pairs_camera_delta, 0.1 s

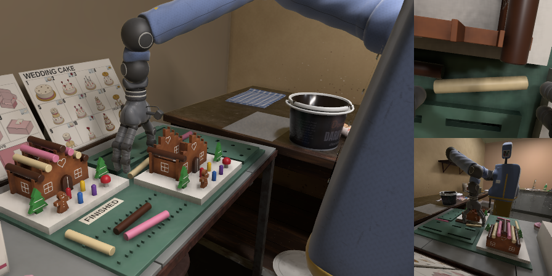R -211 54 1078, -4 94 35, -41 30 -86, 131, tips 0 -78 177, 15 76 179, -15 76 179. Camera 503, 4 -93 -36

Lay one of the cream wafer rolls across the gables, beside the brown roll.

position x=+0 y=+10 z=+5 grip=+1 thumb thumb_x=+0 thumb_y=+0 thumb_z=+0 index index_x=+0 index_y=+0 index_z=+0 middle middle_x=+0 middle_y=+0 middle_z=+0
